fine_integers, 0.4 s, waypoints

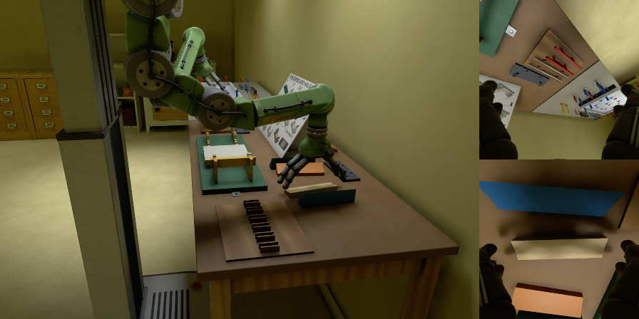R 509 -104 812, 0 0 -100, -99 -15 0, 126, tips 18 -96 131, 18 96 133, -18 96 132, -18 -96 132. L 238 543 987, 21 45 -87, -67 71 21, 126, tips 18 96 132, 18 -96 133, -18 -96 132, -18 96 133. Base. Camera 148 -983 1259, 14 92 -37, 99 -15 0
50877,-10425,81159,23800,-20488,-36,12610,1836,-9587,13104,1842,9572,13266,-1842,9618,13242,-1842,-9631,13245,23763,54300,98731,-9303,25623,5200,12610,1842,9566,13153,1842,-9627,13269,-1842,-9640,13240,-1842,9554,13276,0,0,0

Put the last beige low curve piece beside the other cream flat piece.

50806,-10476,78835,23800,-20504,-36,12610,1836,-9632,13093,1842,9720,13128,-1842,9739,13161,-1842,-9695,13237,23784,54302,98723,-9306,25625,5193,12610,1842,9571,13165,1842,-9569,13283,-1842,-9567,13259,-1842,9575,13230,4,-3,0
